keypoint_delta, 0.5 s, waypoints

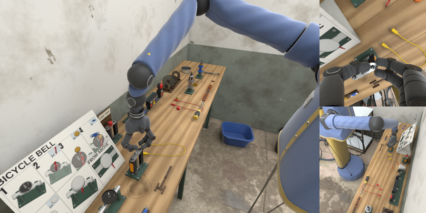R -84 623 623, 0 100 0, 86 0 50, 9, tips 0 -17 159, 15 15 160, -15 15 160. Base. Camera 736, 1 54 84, 100 -2 0

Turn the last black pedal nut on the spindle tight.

R500502501507501505493501494t500506498i500494499m500494499 B500500500
